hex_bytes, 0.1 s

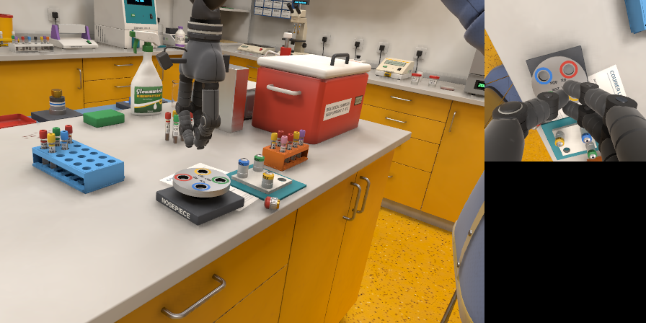R -58 241 734, 1 100 0, -49 0 87, 0, tips 0 -7 176, 15 6 178, -15 7 178. Base. Camera 380, 4 36 93, 99 -10 0

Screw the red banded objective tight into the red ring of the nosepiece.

7457B280D8038008D0EB2800779800800868800800867800800800800
